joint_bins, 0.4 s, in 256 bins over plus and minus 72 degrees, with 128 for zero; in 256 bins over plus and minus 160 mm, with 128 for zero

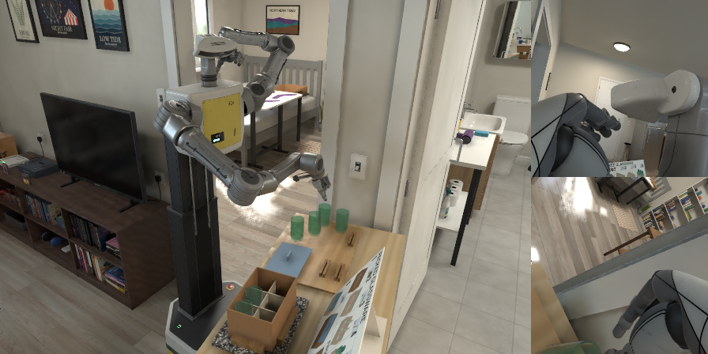R joints 62 11 -77 98 59 -49 -32, 481 249 144, 34 19 -92, -53 85 -2, 6, tips 16 35 134, 17 67 135, 7 47 80, -11 43 71. L joints 54 120 74 139 -43 71 -53, 52 93 679, 36 -80 -48, -88 -11 -47, 104, tips 9 10 133, 25 -112 135, 6 -113 135, -11 -113 131. Torso joints 921. Camera 1196 -1059 904, -57 71 -41, 78 63 0

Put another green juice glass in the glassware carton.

124 125 124 121 124 133 125 0 129 131 128 129 124 128 128 128 128 128 128 128 128 128 128 128 128 128 128 255 128 128 128 128 128 128 128 128 128 128 128 128 128
